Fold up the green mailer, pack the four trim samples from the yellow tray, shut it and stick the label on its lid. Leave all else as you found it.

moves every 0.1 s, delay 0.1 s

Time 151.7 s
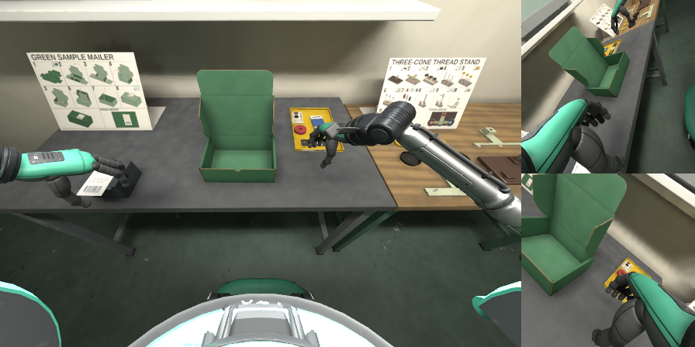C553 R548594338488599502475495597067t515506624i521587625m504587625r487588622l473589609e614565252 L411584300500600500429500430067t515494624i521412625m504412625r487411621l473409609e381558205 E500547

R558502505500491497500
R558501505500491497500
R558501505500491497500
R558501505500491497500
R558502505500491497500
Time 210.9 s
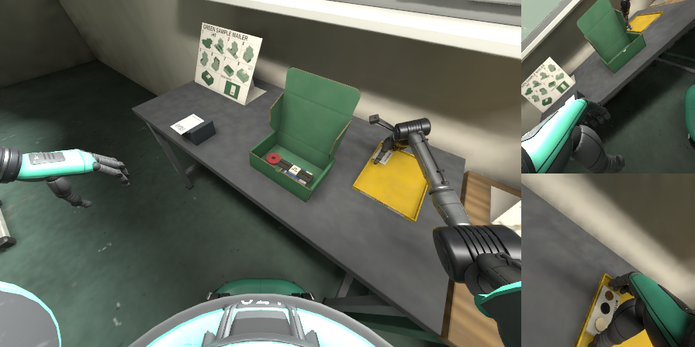C553 R625625366502600502569498572096t515489623i521605625m504605625r487605622l472603603e595578263 L411585300500600500429500430067t515494624i521412625m504412625r487411621l473409609e381558206 E500547

hold
R500501500t500502501i500497501m500497500r500498500l500498501
Rt500507501i500492501m500491500r500492500l500494503
Rt500506501i500494501m500499500r500494500l500496502
Rt500511503i500496501m500496501r500494500l500496502
Rt500520504i499493502m500495501r500496500l500497501
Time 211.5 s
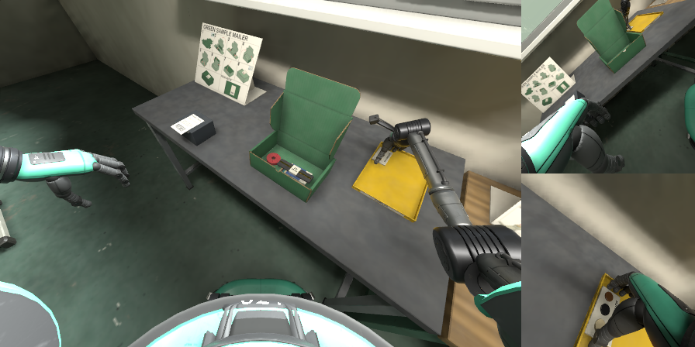C553 R625625366502600502569498572092t515492624i521598626m504600625r487599622l472599605e595578263 L411585300500600500429500430067t515494624i521412625m504412625r487411621l473409609e381558206 E500547

Rt501525503i499489502m500492500
Ri500488501r501496500
R501499500m500496500r501495501
R501495500t500523502i500489501m500495500l500499501
R500491501
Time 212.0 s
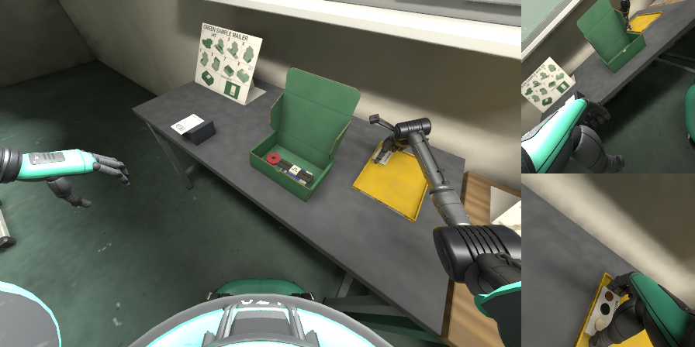C553 R624625366501600501569498572086t516497625i521597626m504598625r487597622l472596606e595578263 L411585300500600500429500430067t515494624i521412625m504412625r487411621l473409609e381558206 E500547

R500489500i500488501r500496500
R500492500
hold
hold
hold
R500489500
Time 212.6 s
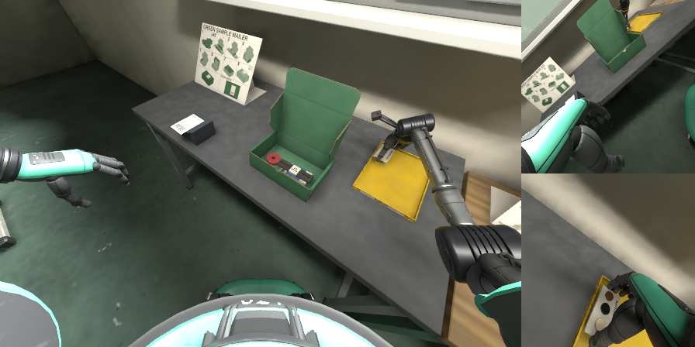C553 R624621366502600502569498572086t515497625i521597626m504598625r487597621l472595607e595578263 L411585300500600500429500430067t515494624i521412625m504412625r487411621l473409609e381558205 E500547

R499477498
R492469488501499501500
R482471477t498521501i500488502r501495501
R474478466501498502500
R469484460502497503500
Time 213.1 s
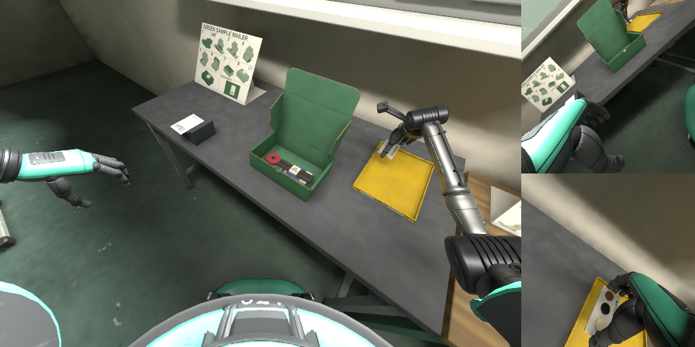C553 R620610361501600503569497572086t515497625i521597626m504598625r487597622l472595607e598579259 L411585300500600500429500430067t515494624i521412625m504412625r487411621l473409609e381558205 E500547

R467489456502497504500
R466489456501497503500
R466490457501497503500
R466490457501497503500
R467490456501498504500
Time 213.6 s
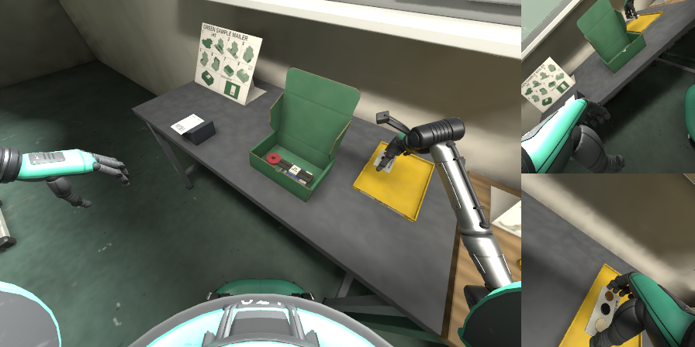C553 R602603338496600508565497576085t514497625i521597626m504598625r488597622l472595607e600586236 L411585300500600500429500430067t515494624i521412625m504412625r487411621l473409609e381558206 E500547

R467489456501498504500e499505466
R467489456501497503500t500521502r500496501
R465490458501497503500
R461491465501497503500
R457492474501497503500
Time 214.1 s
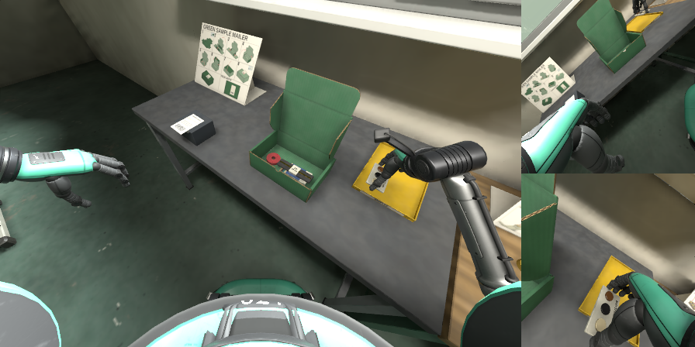C553 R586598319491599511562497578086t514497625i521597626m504598625r487598622l472595607e599588222 L411585300500600500429500430067t515494624i521412625m504412625r487411621l473409609e381558206 E500547

R452494489501497503500
R448496502501498503500
R445498506501498503500
R445498503501498503500
R445498498e480509524
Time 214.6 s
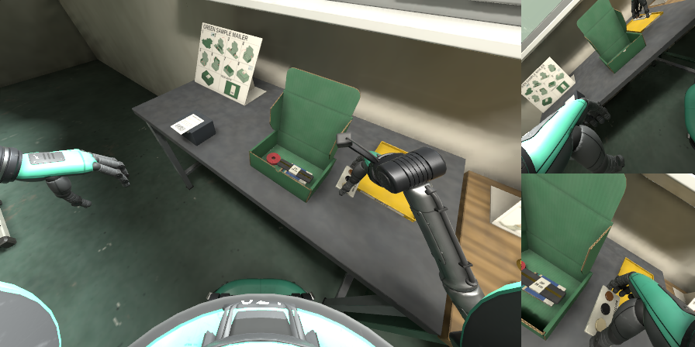C553 R561596316487598513559497580086t514497625i521597626m504598625r487598622l472595607e592592226 L411585300500600500429500430067t515494624i521412625m504412625r487411621l473409609e381558205 E500547

R446498496501498502500t501521502r500497500e478508524
R447499500e473508526
R450500508e468508530
R455498522e465503536
R460499533t500520502r500496501e465499538
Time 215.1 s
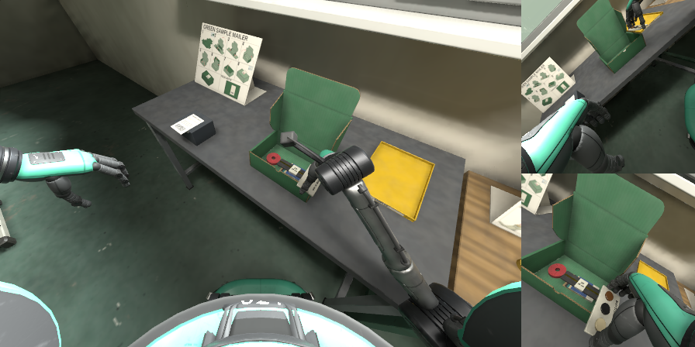C553 R533595320485598514558497581086t515497625i521597626m504598625r487598622l472595607e576597243 L411585300500600500429500430067t515494624i521412625m504412625r487411621l473409609e381558206 E500547

R465498541e467494539
R470499545500500500500
R479500550498501498500
R488502554497502497500
R494505555496502496500
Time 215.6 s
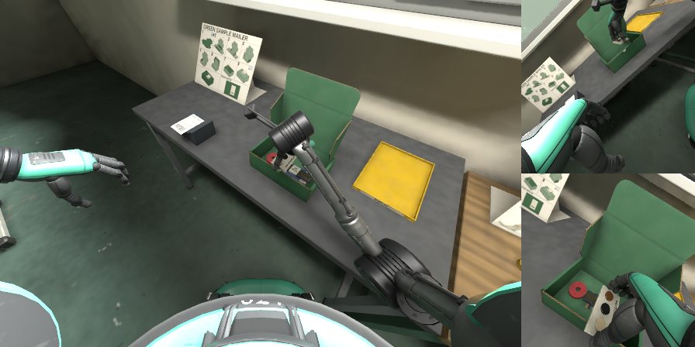C553 R520595340487598511558498581086t515497625i521597626m504598625r487597622l472595607e564593259 L411585300500600500429500430067t515494624i521412625m504412625r487411621l473409609e381558206 E500547

R495511553495502495500
R492524543495503494500
R489537531495503493500
R488544519496503494500e484490510
R491542512497502496500e492492508
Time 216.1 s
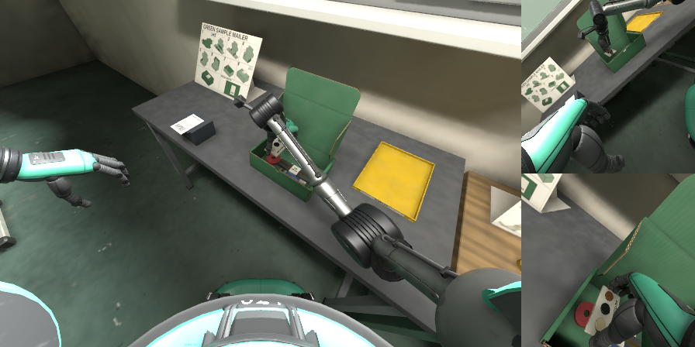C553 R516606361498600502562500579086t515497625i521597626m504598625r487597622l472595607e552584273 L411585300500600500429500430067t515494624i521412625m504412625r487411621l473409609e381558205 E500547

R496535506e501496505
R500527502e504500501
R502515500
hold
hold
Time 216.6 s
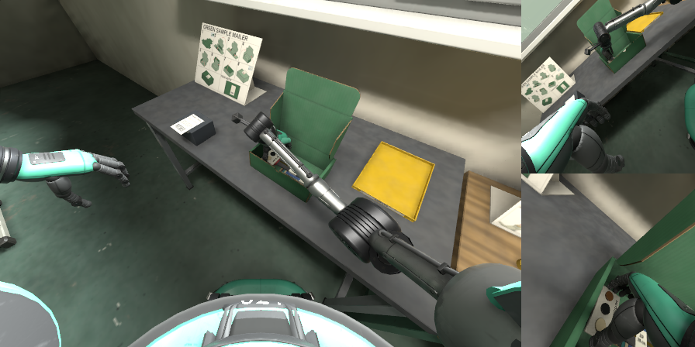C553 R514620363500600500563500578086t515497625i521597626m504598625r487597622l472595607e551582276 L411585300500600500429500430067t515494624i521412625m504412625r487411621l473409609e381558205 E500547

R500500500
hold
R500501500
R500503500
R500505500
R500506500
R500506500
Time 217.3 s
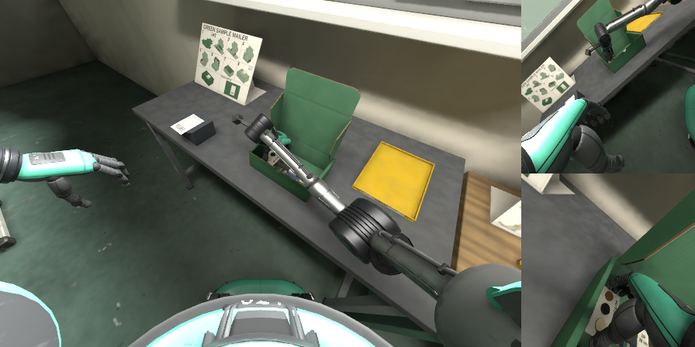C553 R514621363500600500563500578086t515497625i521597626m504598625r487597622l472595607e551582275 L411585300500600500429500430067t515494624i521412625m504412625r487411621l473409609e381558206 E500547

R500506499
R500507499
R500499500t499519502i500487502m500494501r500497500
hold
hold
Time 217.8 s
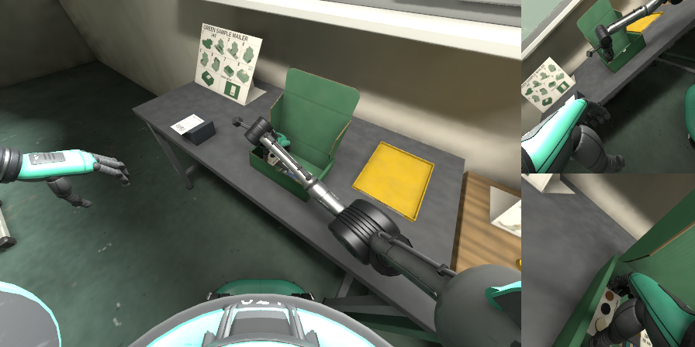C553 R514622363500600501563499578086t515497625i521597626m504598625r487598622l472595607e550582275 L411585300500600500429500430067t515494624i521412625m504412625r487411621l473409609e381558206 E500547

hold
hold
hold
R501500499t500512502i500493501m500497500r500498500
Rt500502500i500499500m500499500r500499500
Rt500499500i500501500m500501500r500501500l500501500
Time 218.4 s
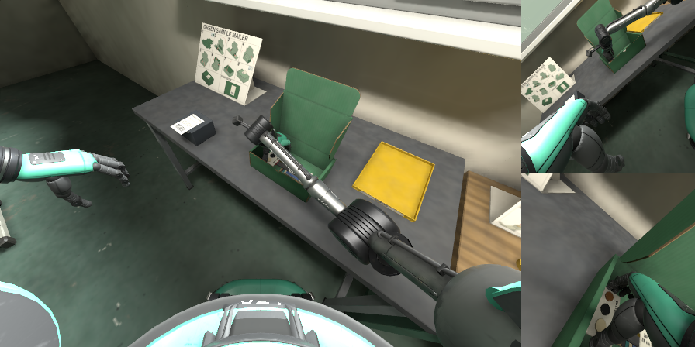C553 R514622363500600501563500578086t514496625i521596626m504597626r487597622l472595607e551582275 L411585300500600500429500430067t515494624i521412625m504412625r487411621l473409609e381558206 E500547

R500500500t500499500i500502500m500502500r500502500l500502499
Rt500499500m500502500r500503500
Ri500501500
R500497500m500501500
R500491500
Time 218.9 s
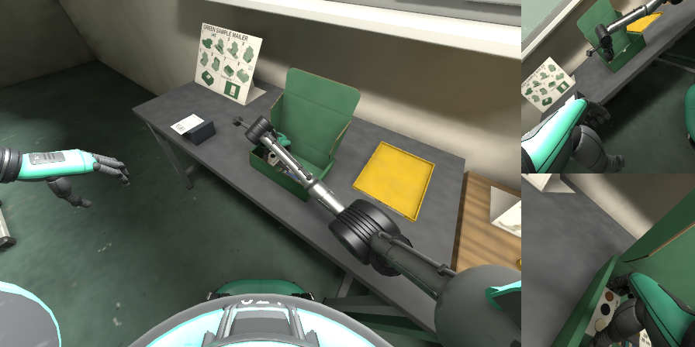C553 R514622363500600500563500578092t514493624i521599626m504599626r487600622l473595607e551582275 L411585300500600500429500430067t515494624i521412625m504412625r487411621l473409609e381558206 E500547

R500487500m500502500r500501500l499503499
R500491500t500499500i500501500m500503500r500502500l499507497
Ri500502500r500503500
Rt501499500i500502500
Rt501499500i500502500l500502499
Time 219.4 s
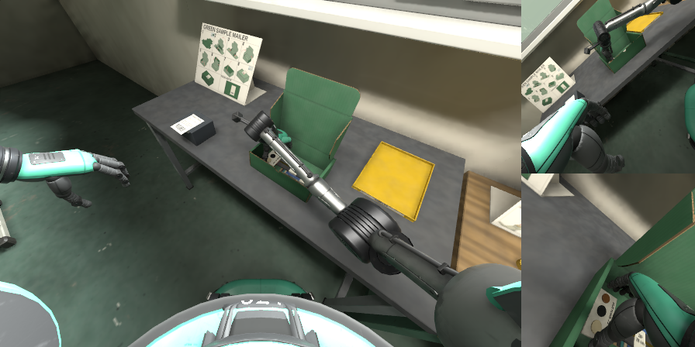C553 R514619363500600501563500578094t514492624i521601626m504602626r487603622l472600605e551582276 L411585300500600500429500430067t515494624i521412625m504412625r487411621l473409609e381558206 E500547

R500499500r501500500
R501490499
R502479498t500501500l500499501
R506465494501500502500t500507500i500496499m500494499r500494500l500494503
R510457488503499504500t500512500i500491499m500489499r500489500l500491504
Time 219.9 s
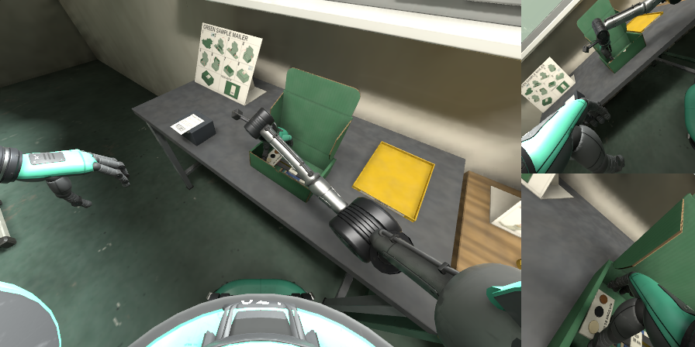C553 R514615363500600501563500578095t515492624i521601626m504602626r488603622l472601604e551581276 L411585300500600500429500430067t515494624i521412625m504412625r487411621l473409609e381558205 E500547

R512456478505498506500t500512500i500490500m500489500r500489500l500492504
R512462468506497507500t500502500i500501500m500499500l500497501
R509475456506497506500t500513500i500493501m500495500r500495500l500497501e526518476
R506488447505498505500t500502500i500496500r500498500e525520470
R507497443503498505500i500497499r500498500
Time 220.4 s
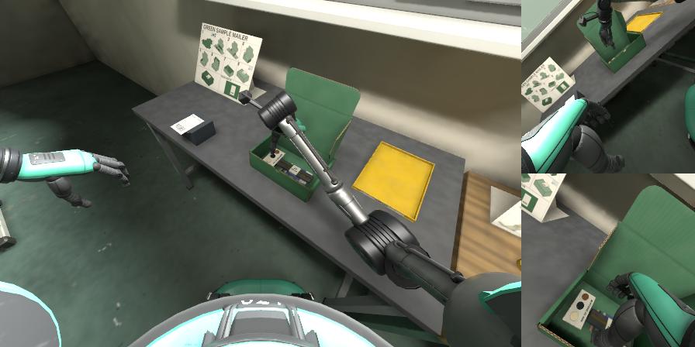C553 R519596348489599511560498580068t515508625i521590626m504591625r488590622l473589609e563589266 L411585300500600500429500430067t515494624i521412625m504412625r487411621l473409609e381558206 E500547

R511499444502498504500t500497499i500503499m500499500
R521500448501499502500t500498500i500499500
R530501453
R539502459
R543502465e541498461
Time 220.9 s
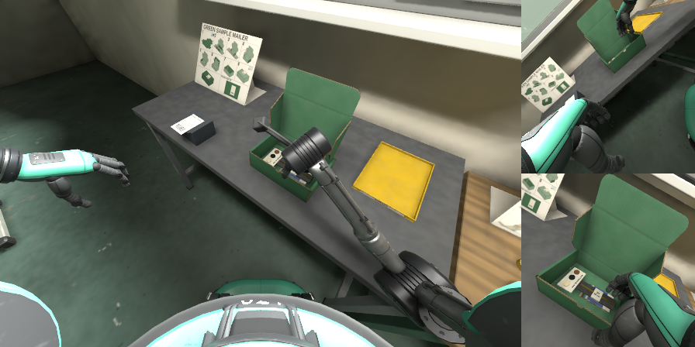C553 R526595325485598514559497581068t515506624i521588626m504588625r488589622l473588610e574595251 L411585300500600500429500430067t515494624i521412625m504412625r487411621l473409609e381558206 E500547

R544501481499497499500
R542499498499492498500
R536499508498487497500
R530498508498483495500
R526498504498481494500
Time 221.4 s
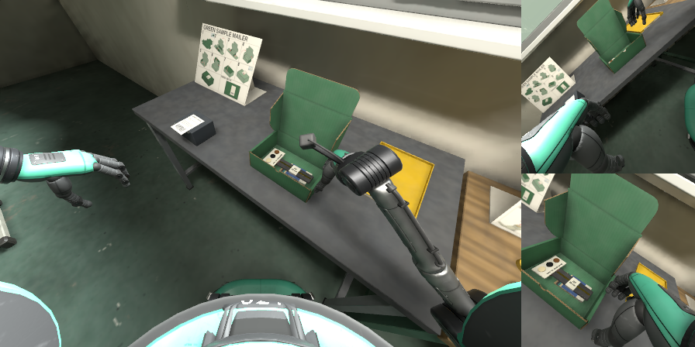C553 R547595317485598511550498586067t515506625i521587626m504588625r488589622l473588610e592592236 L411585300500600500429500430067t515494624i521412625m504412625r487411621l473409609e381558206 E500547

R524497501498481495500
R523497498499481495500
R522498496499481495500
R520498492498480495500
R518498490498481495500
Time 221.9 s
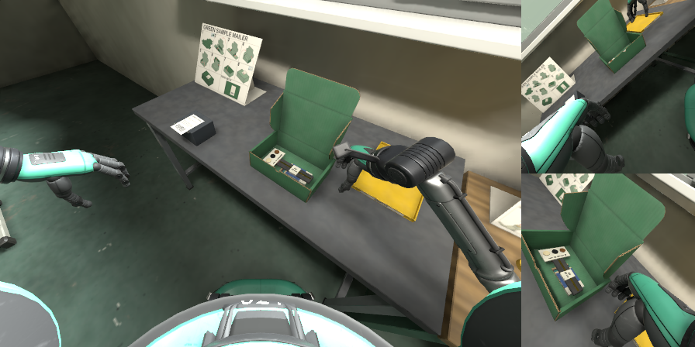C553 R559594317492600505519497598067t515506625i521587626m504588625r488589622l473588610e605583229 L411585300500600500429500430067t515494624i521412625m504412625r487411621l473409609e381558206 E500547

R517498492499482496500
R515498496499484496500
R512498500499487497500
R509499501499490497500
R506499502499494498500
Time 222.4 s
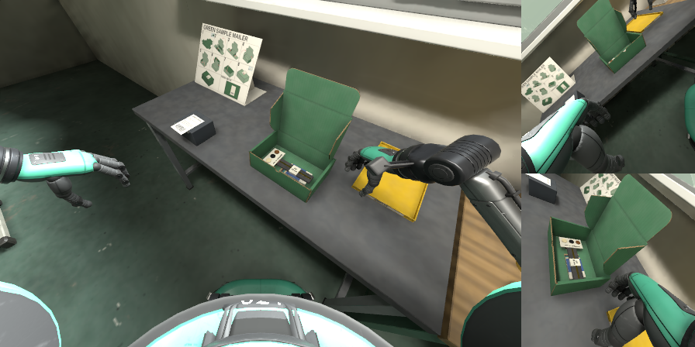C553 R567593314499600501489499599067t515506625i521587626m504588625r488589622l473588610e612575222 L411585300500600500429500430067t515494624i521412625m504412625r487411621l473409609e381558206 E500547

hold
hold
hold
B500501498
B501506491
B503514479
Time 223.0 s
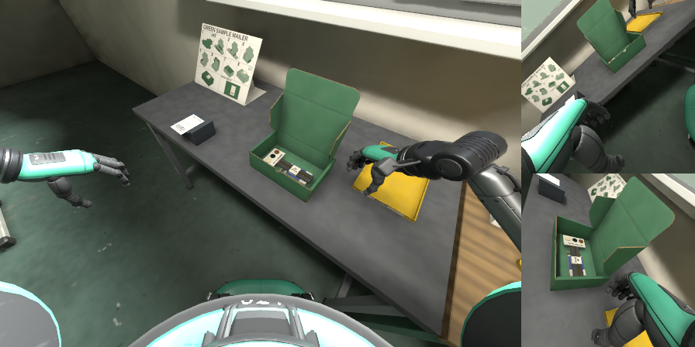C553 R569593314500600500484500599067t515506625i521587626m504588625r488589622l473588610e613574222 L411585300500600500429500430067t515494624i521412625m504412625r487411621l473409609e381558206 E500547

R498500500 B506523466
B508531454
B510539443
B512545433
B514549426
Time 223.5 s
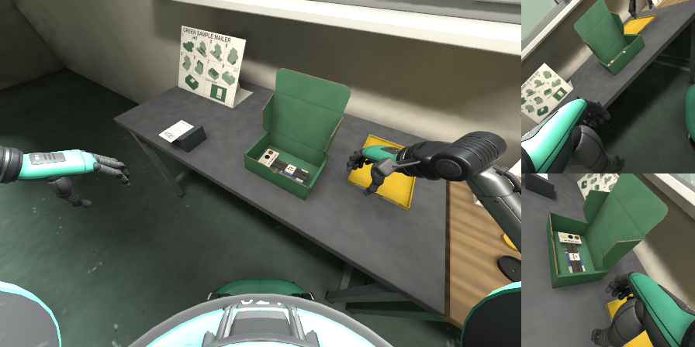C553 R569593314500600500484500599067t515506625i521587626m504588625r488589622l473588610e611574220 L410585300500600500429500430067t515494624i521412625m504412625r487411621l473409609e378558209 E500547

B516552421
B517555417
B517556416
B516555417
B515552421
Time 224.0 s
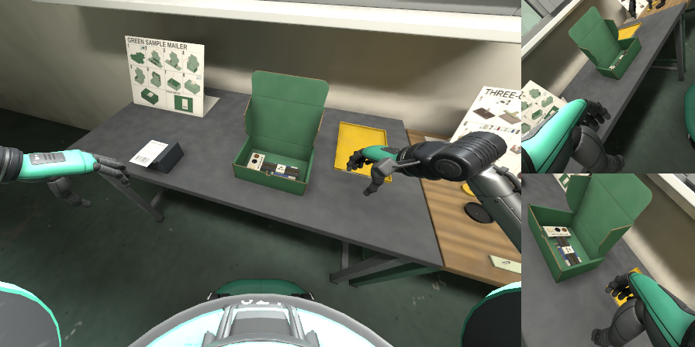C553 R569593314500600500484500599067t515506625i521587626m504588625r488589622l473588610e611574219 L411585300500600500429500430067t515494624i521412625m504412625r487411621l473409609e378558210 E500547

B514549426
B512544435
B510538444
B508530455
B505522467
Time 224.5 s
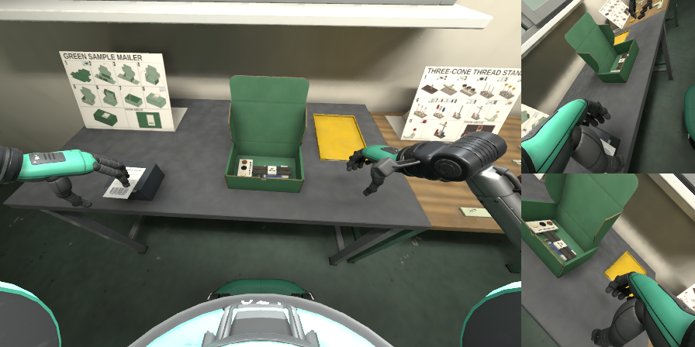C553 R569593314501600500484500599067t515506625i521587626m504588625r488589622l473588610e613574221 L411585300500600500429500430067t515494624i521412625m504412625r487411621l473409609e380558207 E500547

B503513480
hold
hold
hold
hold
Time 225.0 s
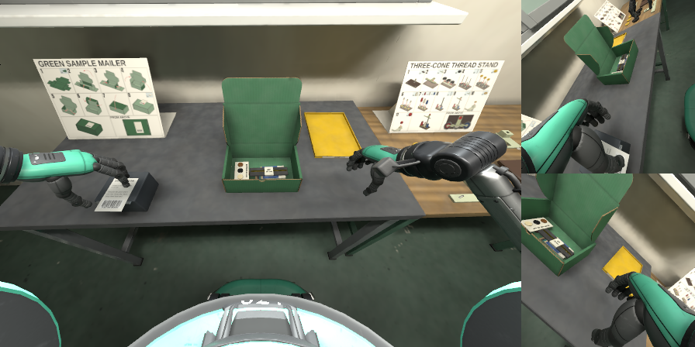C553 R569593314500600500484500599067t515506625i521587626m504588625r488589622l473588610e613574222 L410585300500600500429500430067t515494624i521412625m504412625r487411621l473409609e381558206 E500547

hold
hold
hold
hold
R499500505498502502500t500495500i500506500m500505500r500505500l500507498 L508497503503498499500t500504500i500496500m500496500r500497500l500497499
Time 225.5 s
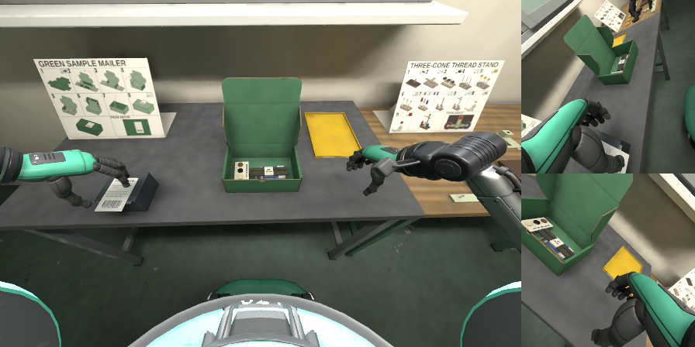C553 R569593314500600500484500599067t515506625i521587626m504588625r488589622l473588610e613574222 L411585300500600500429500430067t515494624i521412625m504412625r487411621l473409609e381558206 E500547

R498500510496505504500t500489500i500511500m500511500r500511500l500510496 L516495507506496498500t500510500i500491500m500491500r500491500l500493497
R496500517493509507500t500485499i500512500m500515500r500514500l499513494 L526492512510493496500t500514500i500489500m500486500r500486500l499490495
R495501521491511509500t500487498i500509499m500513500r500513499l499510495 L531490517512491495500t500515499i500487499m500485500r500486500l499490495
R495500524490512510500i500508498l499507496 L532489525514489494500m500490500r500490500l499491495
R495500525490512511500 L529488533515489494500t500504499i500495499
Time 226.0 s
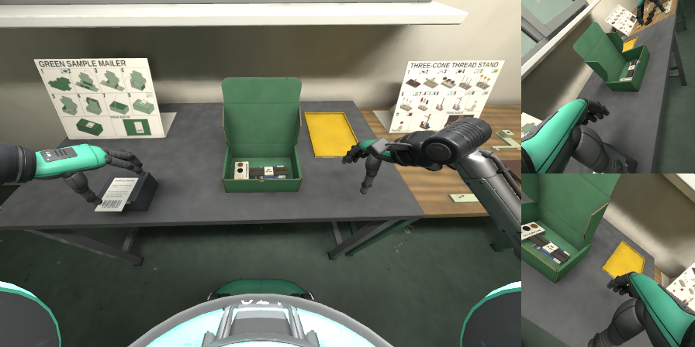C553 R567593320491599491494508600096t515491624i521601626m504603625r488603622l472601604e612575231 L420582305504599511435511425095t515508624i521399625m504398625r487398622l473402606e383560205 E500547

R494500525490513511500r500501500 L528488539515489494500
R493501525490513511500 L529489543515489494500
R494501525490513510500 L532489543515489494500
R495501525490513510500 L535490540515490494500
R495501523491512510500 L538490534514491495500e494494540
